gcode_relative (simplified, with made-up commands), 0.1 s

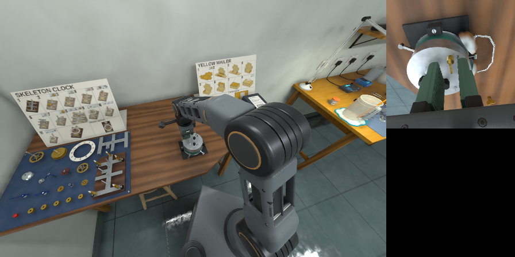R 361 336 112, 0 1 -100, 80 59 1, 20. Base. Head 17 52. Camera 12 189 643, 59 18 -79, 29 -96 0

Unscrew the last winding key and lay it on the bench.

G91 G1 X-0.2 Y0.0 Z-2.9
